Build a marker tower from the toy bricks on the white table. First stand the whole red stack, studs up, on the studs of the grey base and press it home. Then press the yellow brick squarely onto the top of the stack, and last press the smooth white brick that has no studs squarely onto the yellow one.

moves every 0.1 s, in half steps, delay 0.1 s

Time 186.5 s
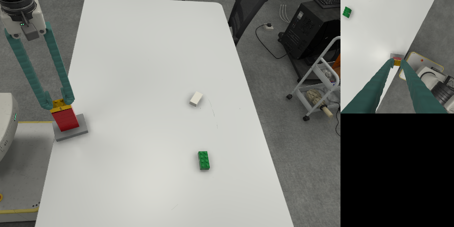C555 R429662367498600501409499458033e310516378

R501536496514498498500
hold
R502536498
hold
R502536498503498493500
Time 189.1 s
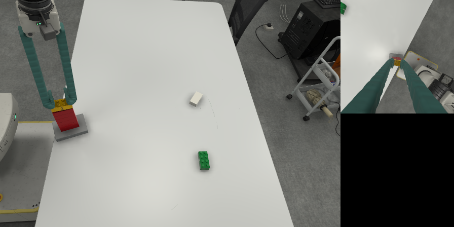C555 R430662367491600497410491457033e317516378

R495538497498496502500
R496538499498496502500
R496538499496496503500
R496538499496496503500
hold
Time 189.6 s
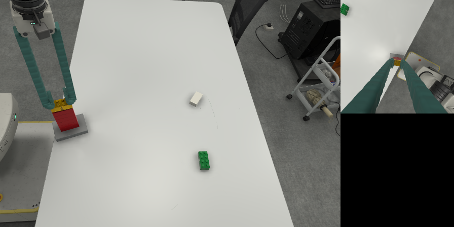C555 R430662367494600497410493457033e314516378

hold
R497538496
hold
hold
hold
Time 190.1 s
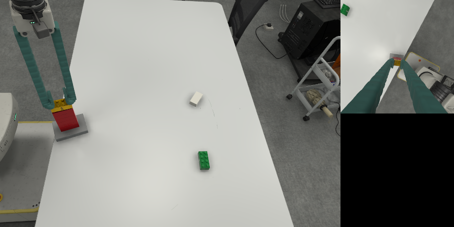C555 R429662367494600497410493457033e314516378

hold
hold
hold
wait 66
R497538496502498502500
R497538496506498499500
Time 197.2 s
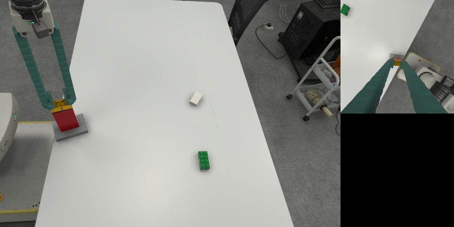C555 R429662367495600498410494456033e313516378

R497538494506498499500
R499538494506496497500
R499538494507496495500
R499538494509498494500
hold
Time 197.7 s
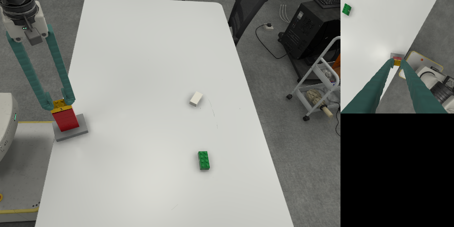C555 R429662367497600503410499456033e311516378

hold
hold
R502538500502498498500
R500538500500498498500
R500538500498496500500
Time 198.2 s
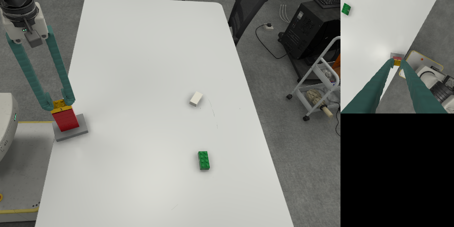C555 R429662366496600503410498456033e312516378

R500538500498496502500
R500538500499498504500
R500538500499498504500
hold
hold
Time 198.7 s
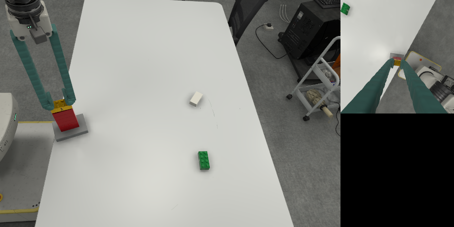C555 R429662367495600500410495456033e314516378

hold
hold
hold
hold
hold
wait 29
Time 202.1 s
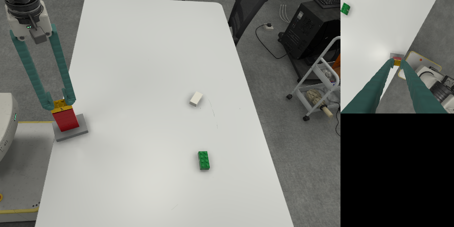C555 R429662367495600501410496456033e313516378

hold
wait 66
R498538500499498506500
R500538500497498509500
R500538500497500509500
R498538500497500509500
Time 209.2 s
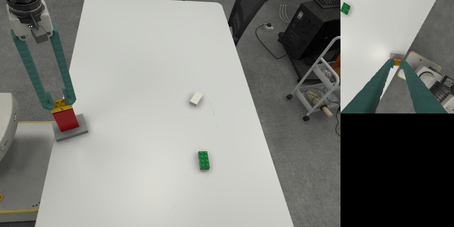C555 R430662367494600499411494456033e315516378

R498536500498500511500
hold
R498538500498500511500
hold
R498538498
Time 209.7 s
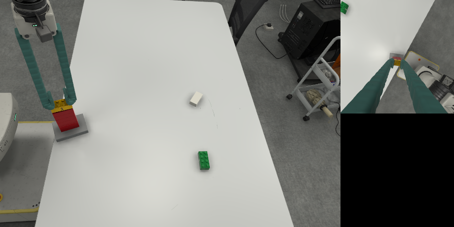C555 R430662367492600498411492456033e317516378

hold
hold
hold
hold
hold
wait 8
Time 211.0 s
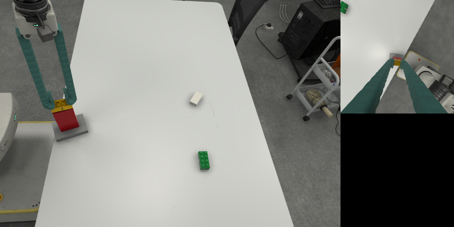C555 R430662367492600499411492456033e317516378

hold
hold
hold
hold
hold
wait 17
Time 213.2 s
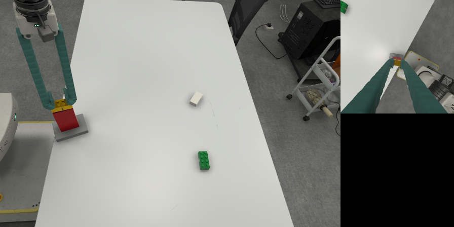C555 R430662367491600499411492456033e317516378

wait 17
R498538498499498506500
hold
R498538498499496506500
hold
R498538498497496507500
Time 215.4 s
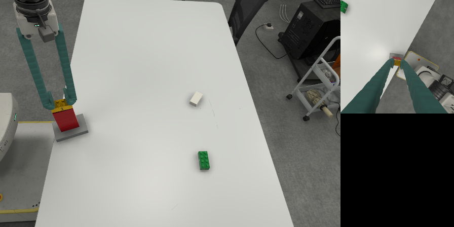C555 R430662367491600499411491455033e318516378

hold
hold
hold
hold
hold
hold
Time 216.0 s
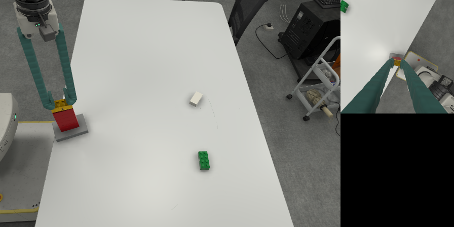C555 R430662367491600498411491455033e318516378

hold
hold
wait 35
R498538500497500509500
R498536500495500509500
R498536500493500509500
